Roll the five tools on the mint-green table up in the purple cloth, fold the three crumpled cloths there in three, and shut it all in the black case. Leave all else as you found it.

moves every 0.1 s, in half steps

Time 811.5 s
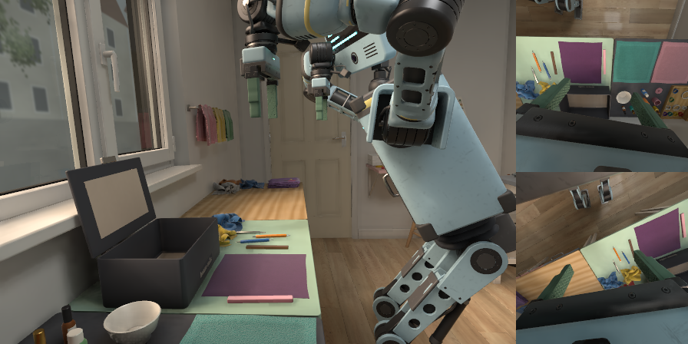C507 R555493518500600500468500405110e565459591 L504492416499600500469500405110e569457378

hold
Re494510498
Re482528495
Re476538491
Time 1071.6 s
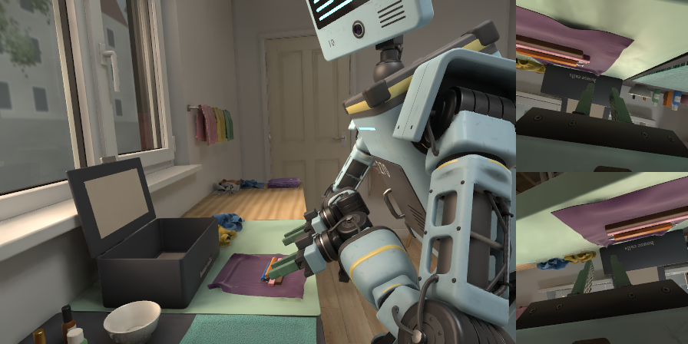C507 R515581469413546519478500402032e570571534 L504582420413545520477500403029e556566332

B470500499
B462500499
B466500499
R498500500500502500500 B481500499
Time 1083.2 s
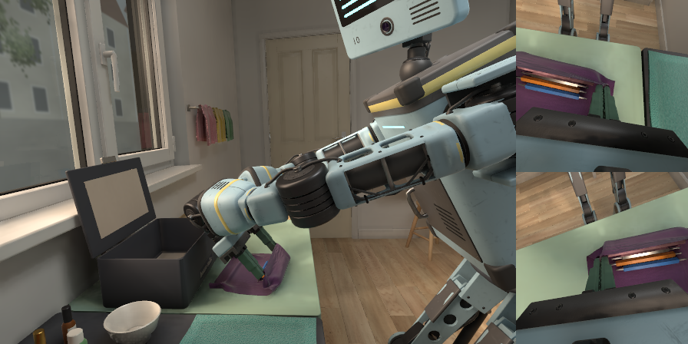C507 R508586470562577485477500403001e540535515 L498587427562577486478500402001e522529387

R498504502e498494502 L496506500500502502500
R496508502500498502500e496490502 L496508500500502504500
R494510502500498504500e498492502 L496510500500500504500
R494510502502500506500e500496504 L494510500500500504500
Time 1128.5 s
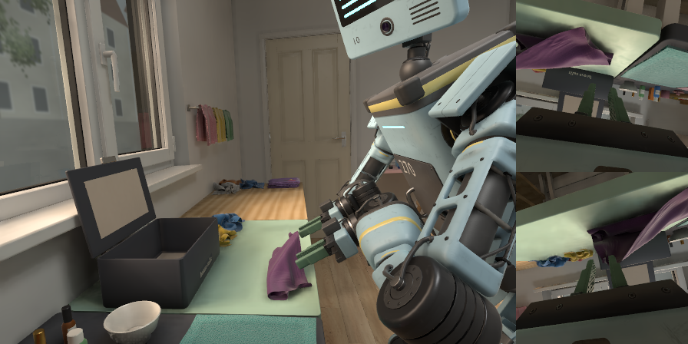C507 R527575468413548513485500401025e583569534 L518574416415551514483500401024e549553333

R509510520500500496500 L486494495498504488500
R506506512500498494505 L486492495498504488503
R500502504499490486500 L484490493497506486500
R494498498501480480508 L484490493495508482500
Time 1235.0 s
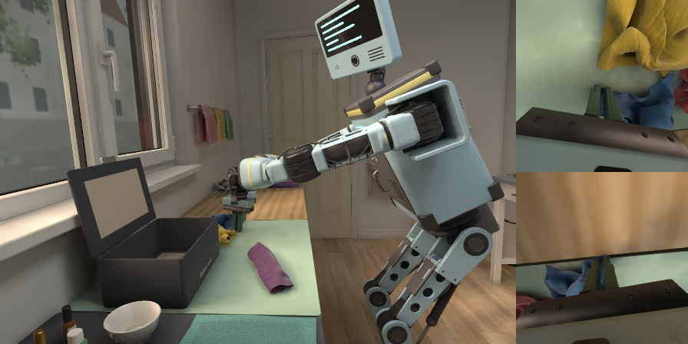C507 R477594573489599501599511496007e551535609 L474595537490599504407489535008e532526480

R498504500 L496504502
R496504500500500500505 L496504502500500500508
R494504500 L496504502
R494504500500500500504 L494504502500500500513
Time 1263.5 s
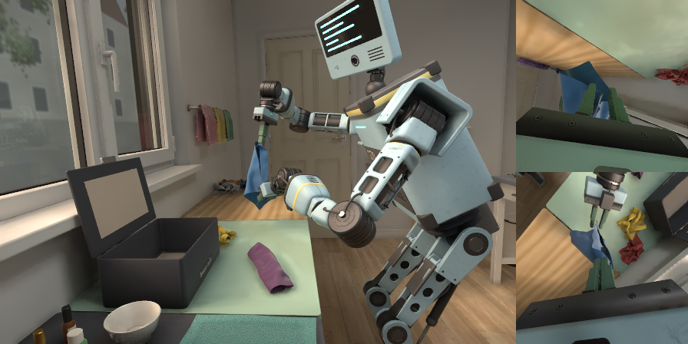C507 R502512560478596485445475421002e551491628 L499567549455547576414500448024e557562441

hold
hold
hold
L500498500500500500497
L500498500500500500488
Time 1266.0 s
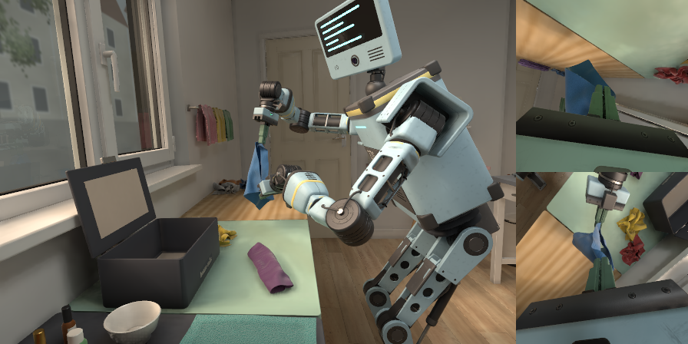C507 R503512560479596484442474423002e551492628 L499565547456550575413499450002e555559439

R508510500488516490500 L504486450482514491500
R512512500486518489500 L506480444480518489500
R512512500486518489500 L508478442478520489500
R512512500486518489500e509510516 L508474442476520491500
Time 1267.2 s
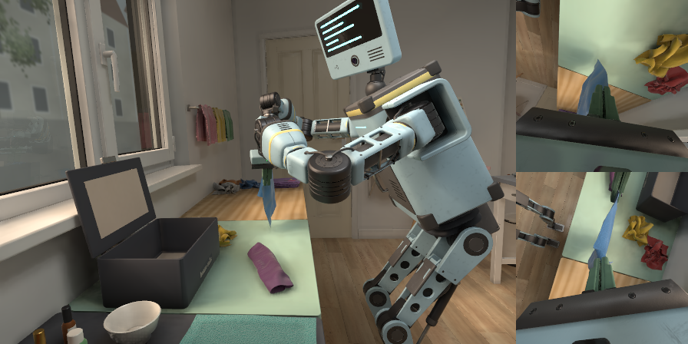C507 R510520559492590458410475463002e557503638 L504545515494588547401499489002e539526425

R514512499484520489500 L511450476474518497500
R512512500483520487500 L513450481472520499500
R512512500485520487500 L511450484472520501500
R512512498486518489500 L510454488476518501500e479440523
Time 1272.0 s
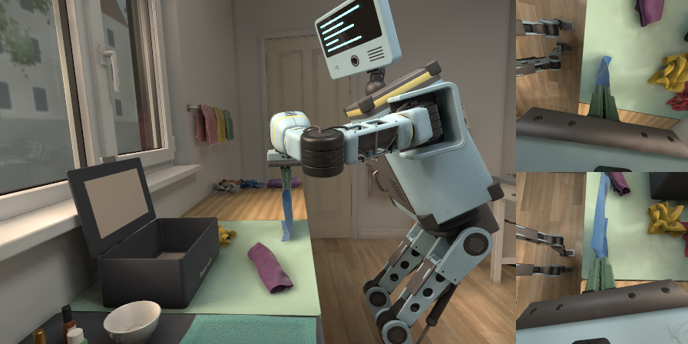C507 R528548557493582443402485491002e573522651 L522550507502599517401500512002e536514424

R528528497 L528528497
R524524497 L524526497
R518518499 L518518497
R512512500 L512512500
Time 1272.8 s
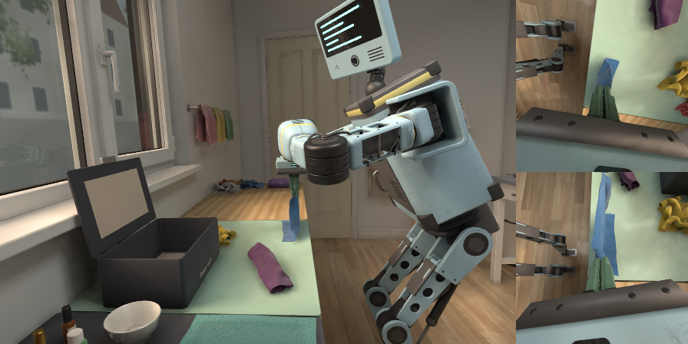C507 R534554556493582443402485491002e576524652 L528556506502599517401500512002e538517422

hold
hold
hold
hold
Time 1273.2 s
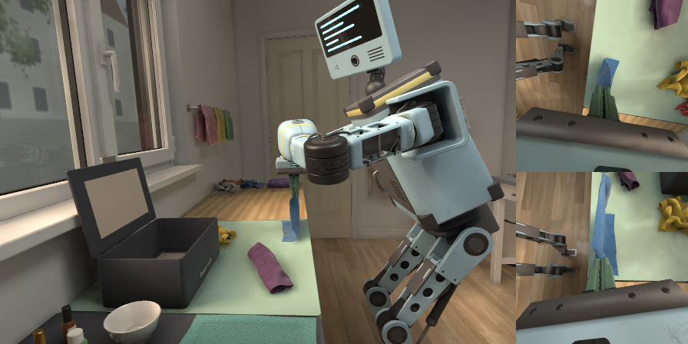C507 R534554556493582443402485491002e576524652 L527556506502599517401500512002e538517422

hold
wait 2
R504502502 L506506498
R508502502 L510512496e506502490
R506506502498500498500 L508518496e506502492
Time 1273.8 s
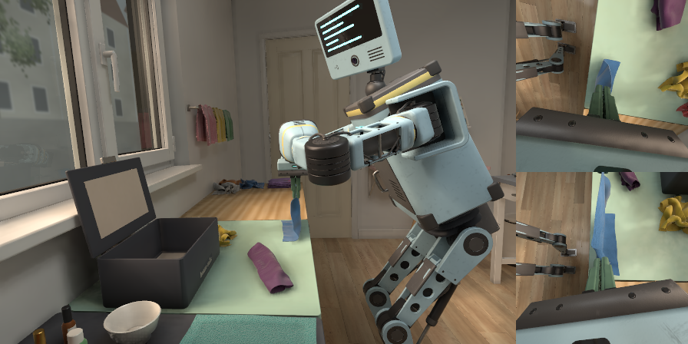C507 R534554556493582443402485491002e577524653 L529557506502599517401500512002e539517421

R500510502 L500522496502498498500
R488518502 L488524498
R480524503 L478524501500500500500
R476526503 L476524505
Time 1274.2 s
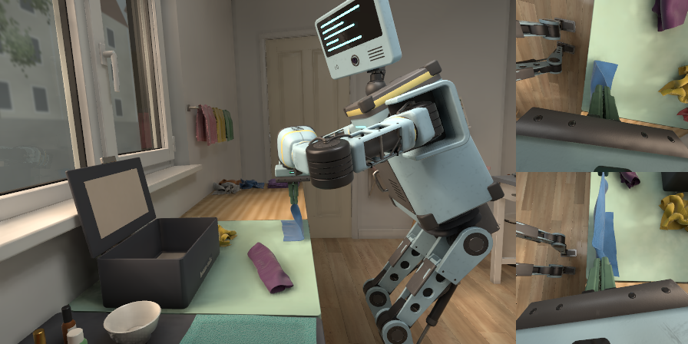C507 R532559557494582442401486491002e577526652 L526563506502598518401500511002e539519421

R476526503 L478524503
R478524503 L478524503
R478524503 L478522503
R480520503 L478520503
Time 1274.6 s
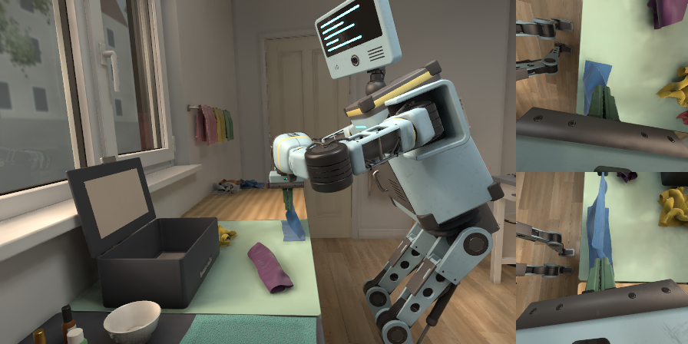C507 R527564557494582443401486491002e576528651 L521568507502598517401500511002e539522422

R482516503 L480516503
R486512503 L486512501
R490508500 L492508500
L496504500
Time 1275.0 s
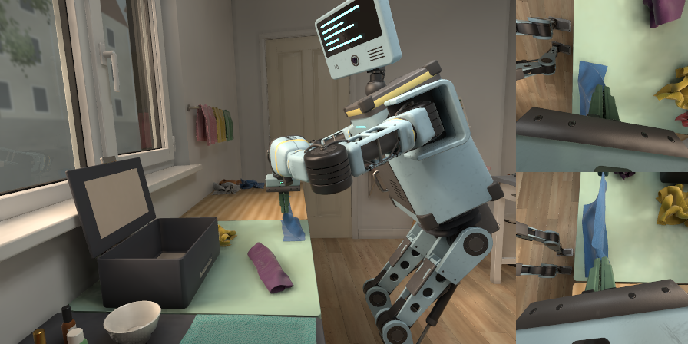C507 R524566558494582442401486491002e576530649 L519570507502598517401500511002e539523423

hold
R500500500
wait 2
R496504500 L498504500
R492510502 L496510500
R486518503 L494516500
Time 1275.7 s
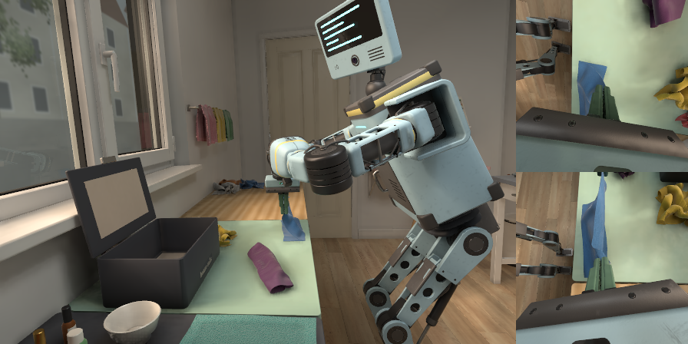C507 R523567558494582443401486491002e575530649 L518571507502598517401500511002e539523423

R482522503502500502500 L492518500
R480524503 L490520500
R480524503 L490522500
R482522503 L490520502
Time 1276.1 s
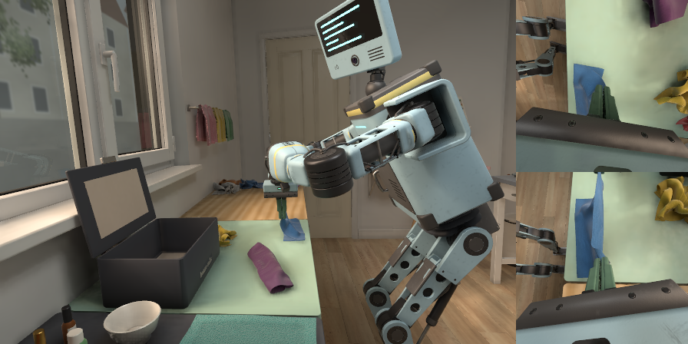C507 R520571558493582443402485490002e574532647 L516575507502598517401500511002e539525424

R484518503 L492518502
R488514502 L494512500
R492510502 L496508500
Re496494500
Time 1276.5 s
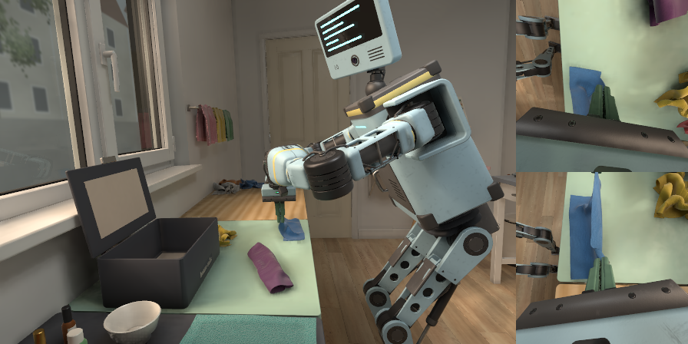C507 R517575559493582443402485490002e574533646 L515578507502598517401500511002e539526425

hold
hold
R500500500
hold
R500506500 L500506498
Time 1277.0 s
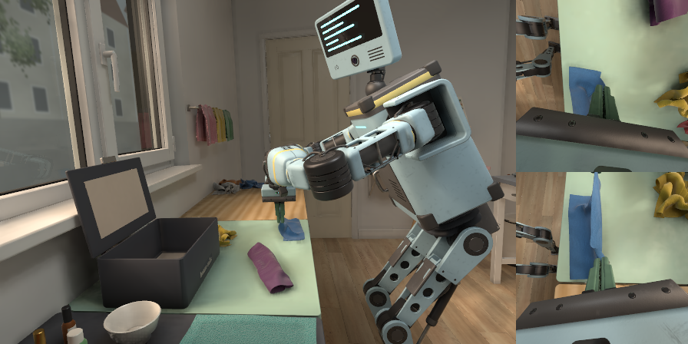C507 R516575559493582443402485490002e573533646 L515579507502598517401500511002e539527425

R502512500500498500500 L502512498
R506516500500498506500 L508516498500502506500
R512518500502500510500 L512518500500502512500
R518518497503500514500 L518518499503500516500
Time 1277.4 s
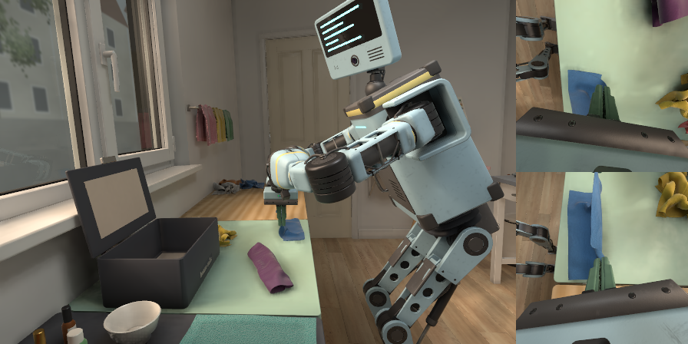C507 R517578559491582443402482489002e575534647 L515581507499598517401497512002e541528424

R520518497501500516500 L520518497503500516500
R520518497501500518500 L520516497503500516500e511504484
R520518499503500518500 L520518497503500518500
R520518499503500518500 L518518497501500518500
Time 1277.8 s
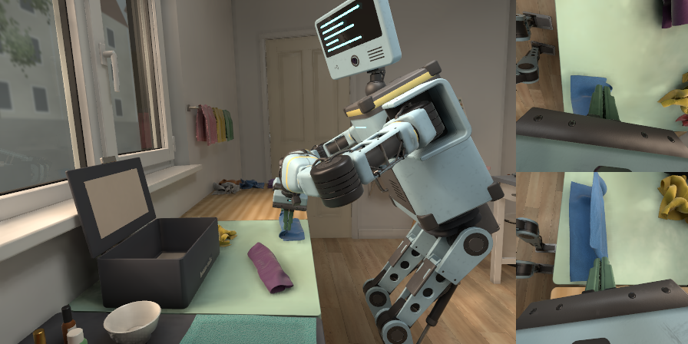C507 R522582558480581445406469489002e580536649 L520585507485597519402483511002e543530420

R520520497501500518500 L518518497501500518500
R518520497501500518500 L518516497503500518500
R518518499503502518500 L518516497503500516500
R516516499503502516500 L516512497503500516500
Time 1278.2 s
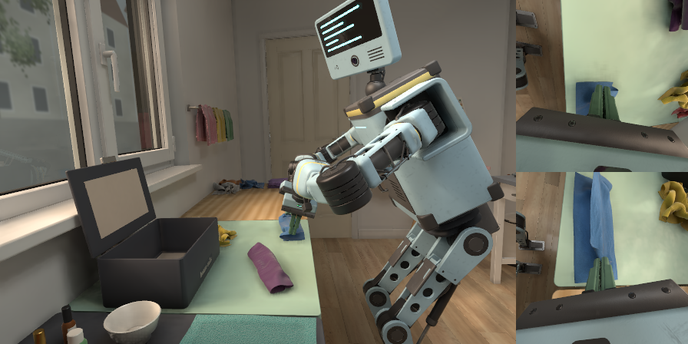C507 R526587558469578446410457489002e586539651 L524589506473594521405471511002e547533418

R514514499501500514500 L514510497501500514500
R510510500500500510500 L510508500500500510500
R508506500502500506500 L506506500500500506500
hold
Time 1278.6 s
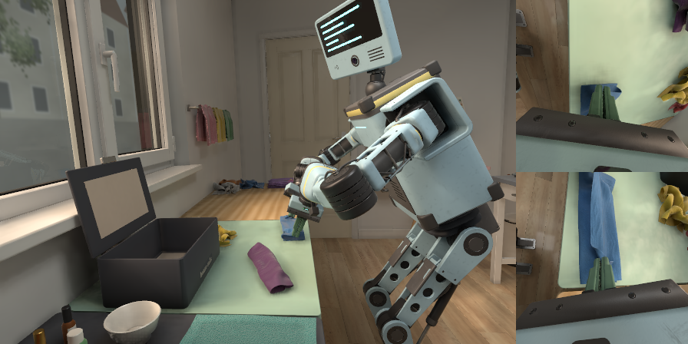C507 R528589557463576447414450488002e589541652 L526591506466592521408463511002e548536417

R500502500500500502500
hold
hold
hold
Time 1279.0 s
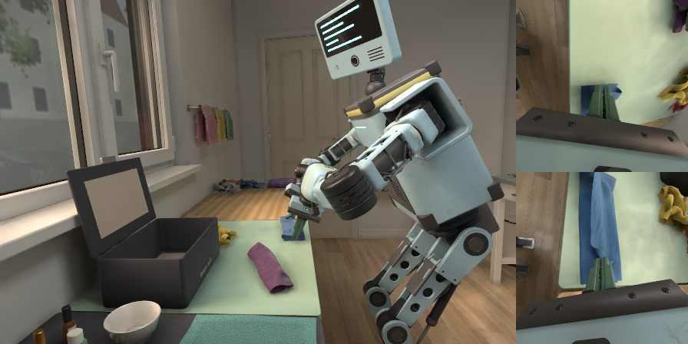C507 R528589557463576446414450488002e589541652 L526591506466592521408463511002e549536417

R502500502 L502502500502500504500
R504502502500500504500 L504504500502502506500
R508506502500500508500 L506506500500502508500
R510508504502500508500 L508506500500500508500
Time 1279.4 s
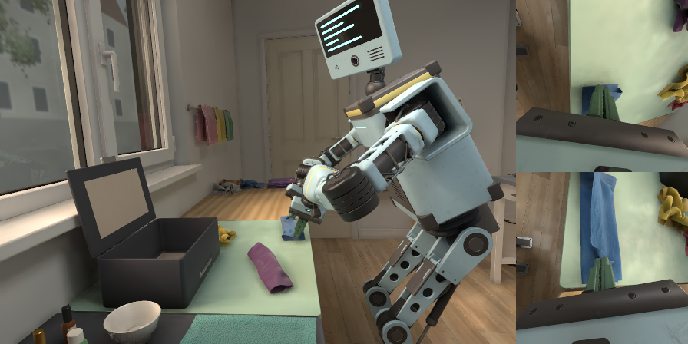C507 R529589557461575446415448488002e591542652 L527591506463590522409460511002e550537416

R508508504502500510500 L508508500502500510500
R508506502500500510500 L506508498502500510500
R506506502e510500504 L506506498500500508500
R504504504500502504500e504496504 L504502500500500506500
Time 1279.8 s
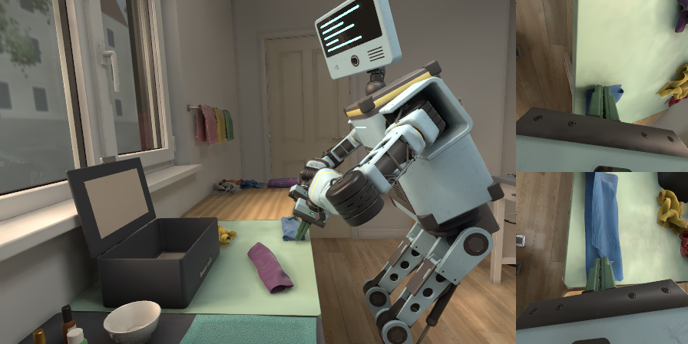C507 R531591558457573447419443488002e594543653 L528593506457587523412454511002e551539416

Re502498502
hold
hold
hold
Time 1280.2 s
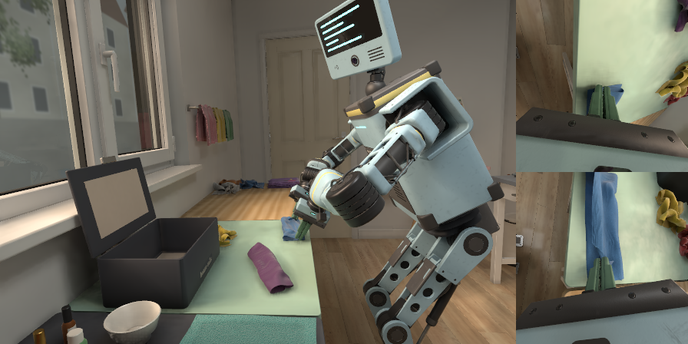C507 R531591558455572447420442488002e594543653 L529593506456587523413453511002e552539416

R500500500502500500512 L500500498500500500512
hold
hold
hold
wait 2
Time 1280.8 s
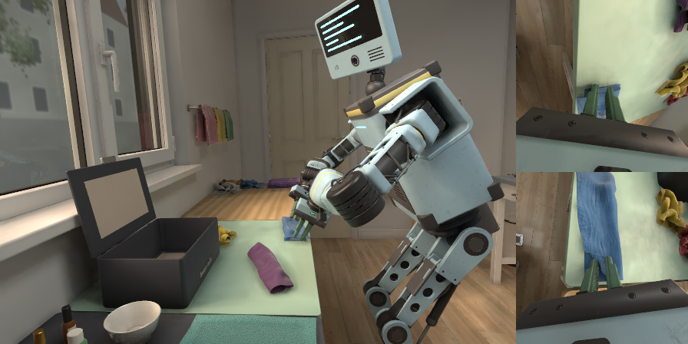C507 R531591558455573448420442488013e594543653 L528593506456587523413452511014e552539416

R502496502 L502496498
R504492506500500500503 L504490498500500500503
R506484510500500498500 L506482496500500498500
R511480514502498494504 L508478492500500494500
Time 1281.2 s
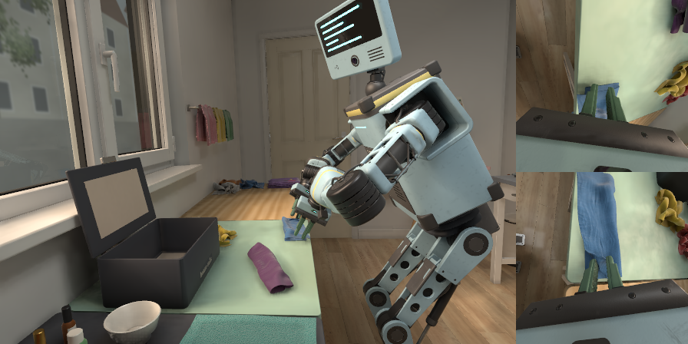C507 R532589560456573448419443488018e595541655 L530590505457587523412454511017e552538415

R515480517504498492500 L509478486502500488500
R515482519504498490500 L509480484501502484503
R511482518506496488500 L505480484501500482500
R507480518508494490504 L501480486499500482500
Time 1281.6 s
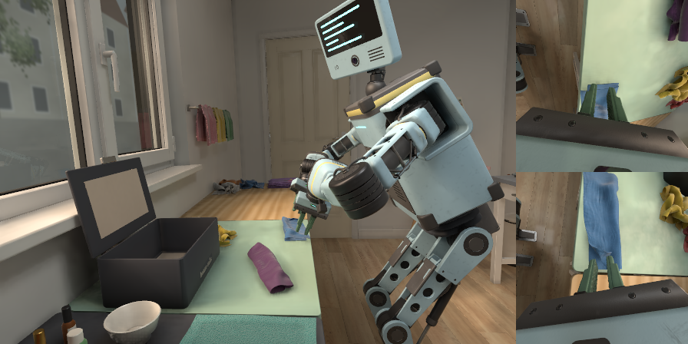C507 R535585564463578450415450484022e594536657 L531586501467591524407464510020e552533411

R505478516510492492500 L496478488495500484500
R501476514510492492500 L494476490495500484504e484470501
R496476512510492492500 L490478494495498484500
R494480510510494494500 L486480495495498486500
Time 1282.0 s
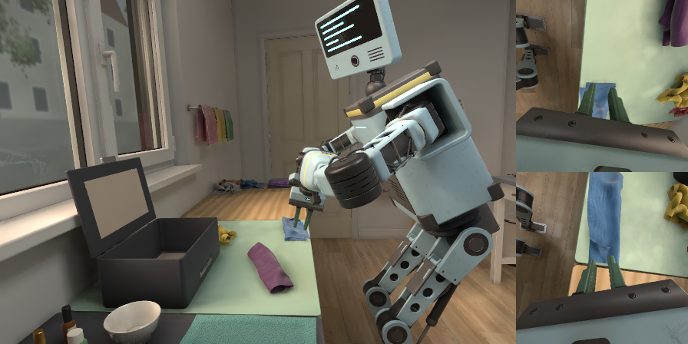C507 R535580567471584454413456475022e591531658 L529581500478595521404476511024e549528411

R496484506506496496500 L488484496498500490500
R496490502504496496503 L492490498498500494500
R498494500
hold
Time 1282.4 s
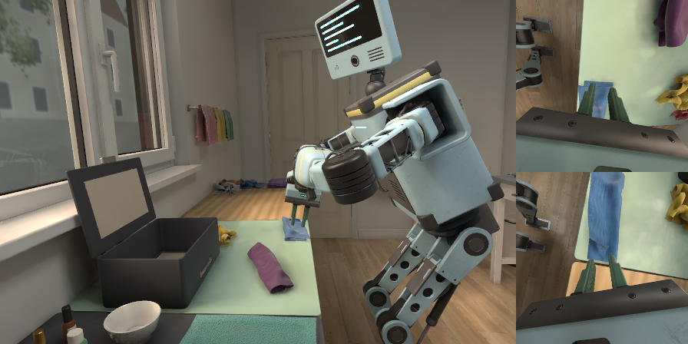C507 R535578567474586455413459472025e589530658 L528579499482596519403479511024e548526412

L500500500
hold
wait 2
R492502492506498498497
R483504485512496496494
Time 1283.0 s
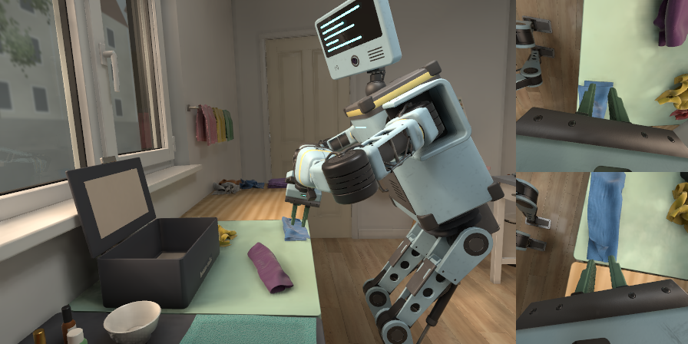C507 R533578566475587457413461470019e587530657 L528579499482596519403479511024e548526412

R475506475518494491500
R471508469522492489496e424502445
R471510467526490487500
R473512471528490487496
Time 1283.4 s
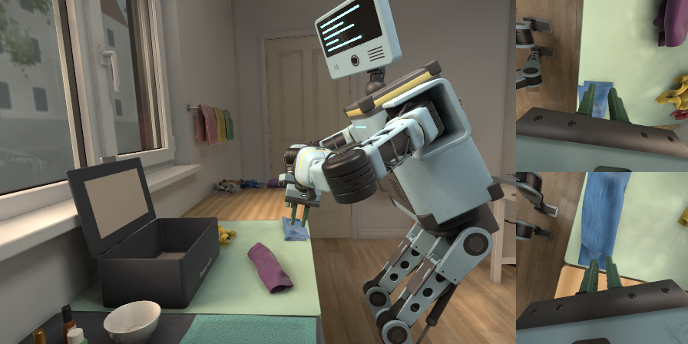C507 R528580560485595471412474460011e573531646 L528579499482596519403479511024e548526412

R479516477529490485500
R483518483529490485500
R488518488528490487500
R492520492528490487496
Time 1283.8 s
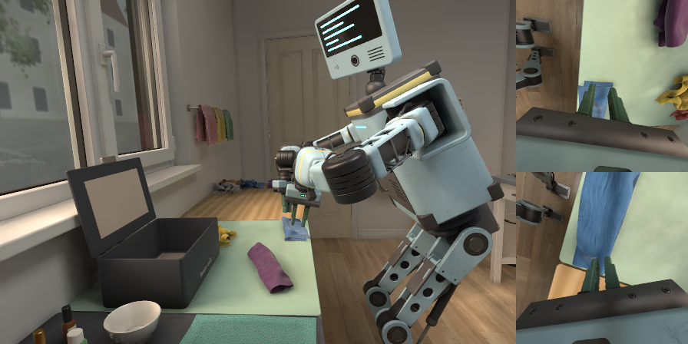C507 R524584556497600491414493450004e560531632 L528579499482596519403479511024e548526412

R496522498524492489500
R500526500518494491500
R502530504
R504532502
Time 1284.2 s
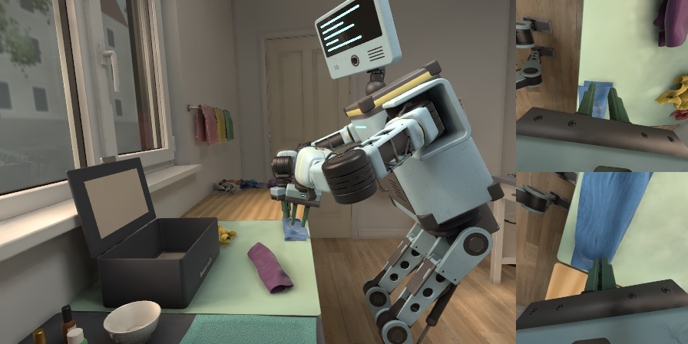C507 R524589556503600502416504446003e556532625 L528579499482596519403479511024e548526412

R504526504
R504518502
R500510502
Re498494502
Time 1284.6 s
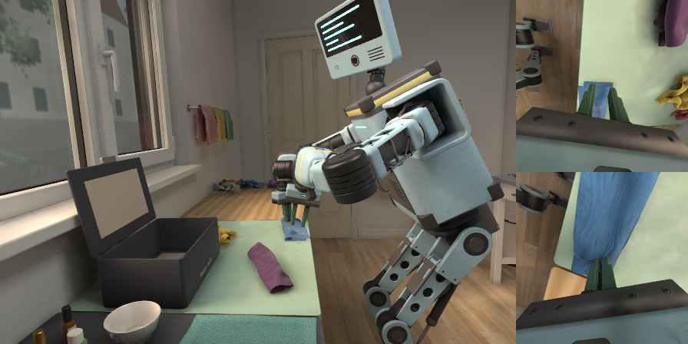C507 R525593557503600502416503446003e557534625 L528579499482596519403479511024e548526412

R500500500
hold
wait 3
R500502500
hold
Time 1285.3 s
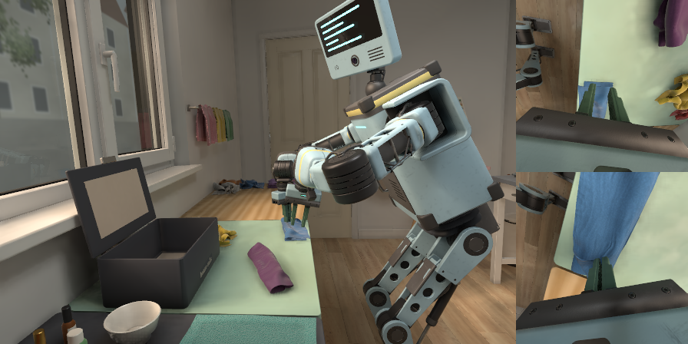C507 R525593557503600502416503446003e556533625 L528579499482596519403479511024e548526412

R500502500500500500509
R504502502
R506502504500500500517
R508502506
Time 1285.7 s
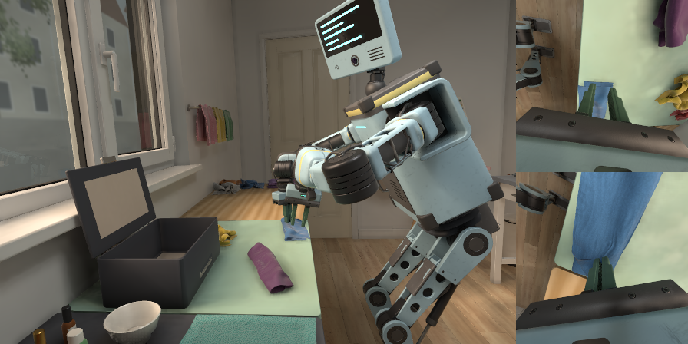C507 R525594557503600502416503446003e557533626 L528579499482596519403479511024e548526412

R508502506500500500525
R508502506
R508502506500500500516
R508502506
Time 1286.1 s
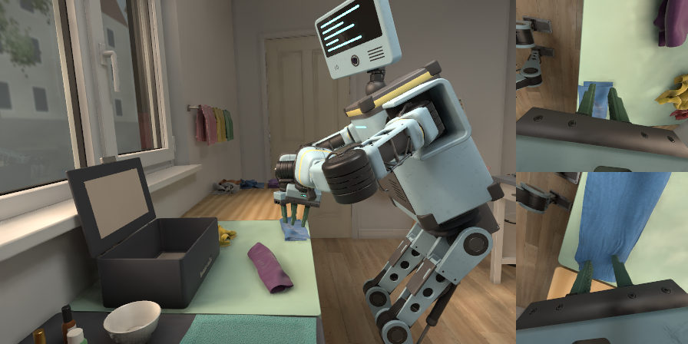C507 R527594558503600502416503446034e558533627 L528579499482596519403479511024e548526412

R508502506500500500508
R508502506
R508502504500500500508
R508502504
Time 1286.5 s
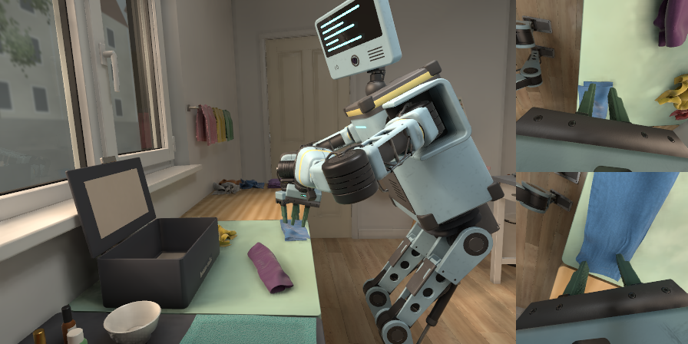C507 R529594559502600502416503446052e559533629 L528579499482596519403479511024e548526412

R508502506500500502508
R508502506
R508502506500500500508
R508502506
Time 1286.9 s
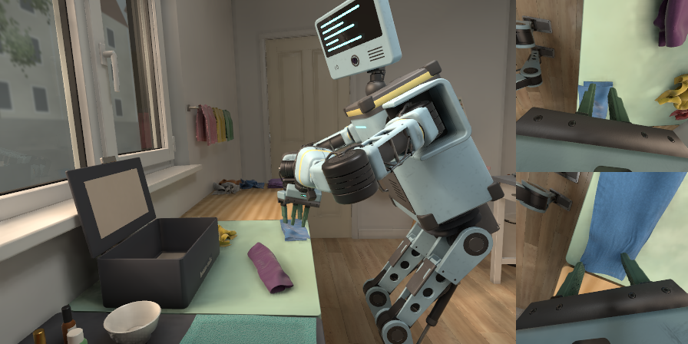C507 R530594560501600501416502446066e560534631 L528579499482596519403479511024e548526412

R506502506500500500506
R506502504
R506502504
hold
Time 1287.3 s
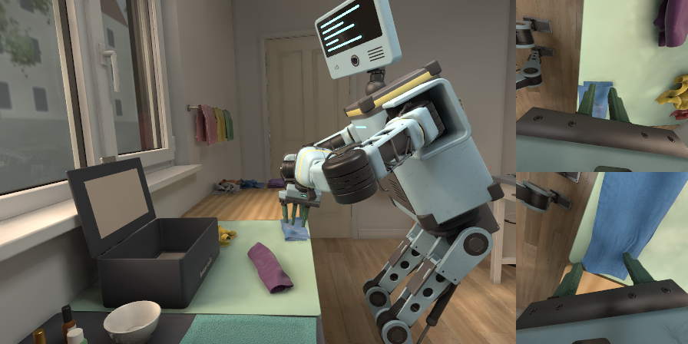C507 R532594561501600501416501446074e561534632 L528579499482596519403479511024e548526412

hold
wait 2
R500494500
R500488500
R500478500
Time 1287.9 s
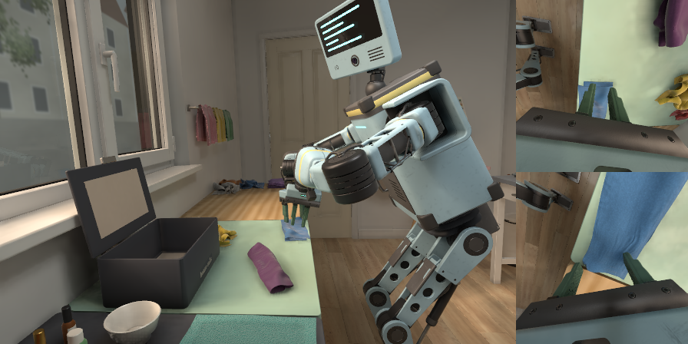C507 R532593561501600501416502446074e561533632 L528579499482596519403479511024e548526412

R500470500
R498464500
R498466500
R498476500
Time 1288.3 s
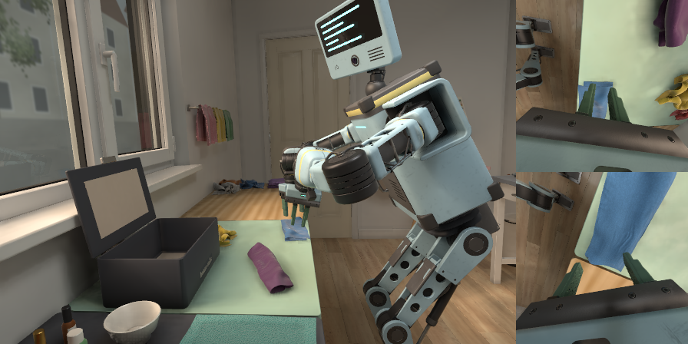C507 R532586562501600501416502446074e560530633 L528579499482596519403479511024e548526412

R500486500
hold
hold
hold
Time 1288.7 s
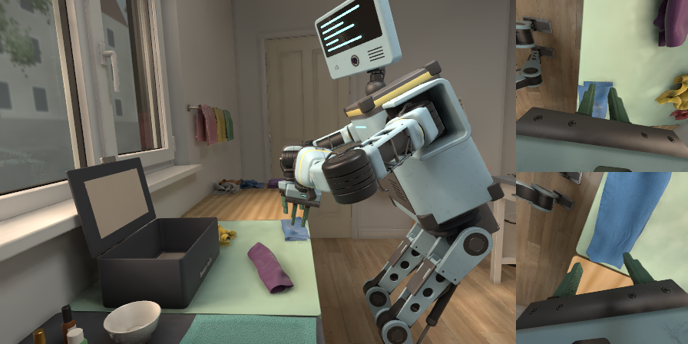C507 R532584562501600501416502446074e560530633 L528579499482596519403479511024e548526412

R498498502498494502500 L496498500500502500500
R496496506496486504497 L492496502500504500500
R494494510494478508500 L488494504498506500500
R492492510494472510500 L486492507498508500500
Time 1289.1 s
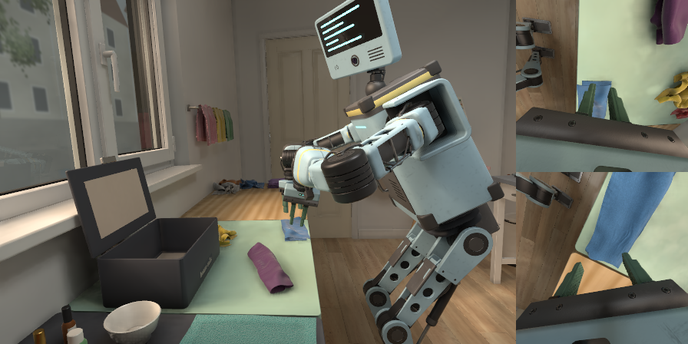C507 R531583563498600499421498439071e561529635 L526579500482597519403479514024e547525412

R492490510494468512500 L482492507498508500500
R492488510494466512495e515482527 L480492507498508500503
R492488510492466512500e515482527 L478492509498510500500
R492488508492466512500 L476492509498510500500
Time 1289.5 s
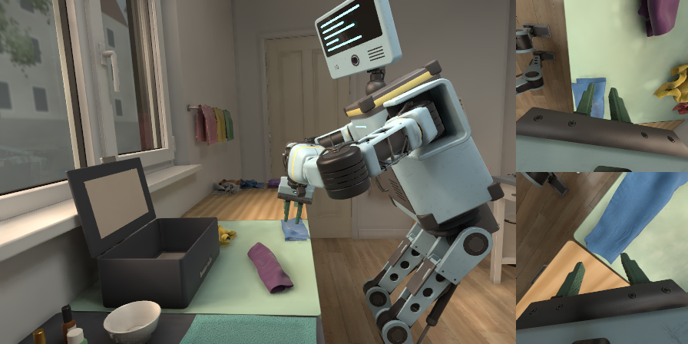C507 R530581565491599494437489423066e564526640 L523577501483597519404480519027e545524415

R494490508492466512500 L476496509498508498500
R492486506494466512495 L476494509498508500500
R492486504494466512500 L476494509498510500500
R492486502492466512500 L474494509498510500500
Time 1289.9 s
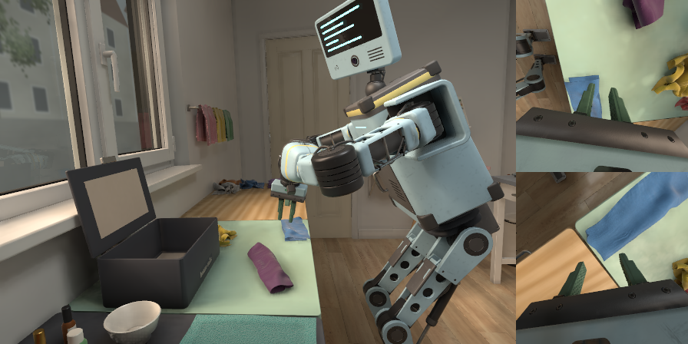C507 R528578566483597485463480410061e568524645 L517576503485597518406481527027e542523418

R494486502492468512500 L474496511496508500500
R494486502492468512495 L472496511496508500503
R494486502492466512500 L472496511498510500500
R496486502494466510500 L472496513498510500500
